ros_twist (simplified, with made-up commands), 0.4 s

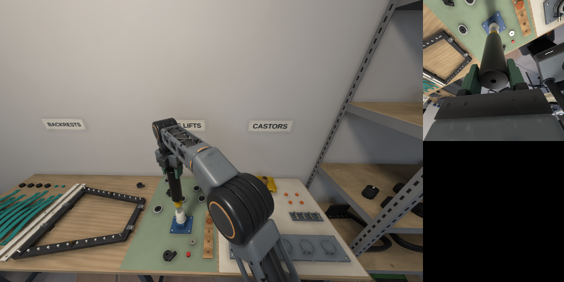R 467 336 376, 0 1 -100, -38 -93 -1, 50. Base. Camera 31 169 766, 87 2 -49, 2 -100 0

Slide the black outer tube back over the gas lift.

twist: {linear: {x: 0.001, y: 0.001, z: -0.187}, angular: {x: 0.00, y: 0.00, z: 0.00}}
gripper: {position: 0.040}
cmd_vel: {linear: {x: 0.000, y: 0.000}, angular: {z: 0.000}}
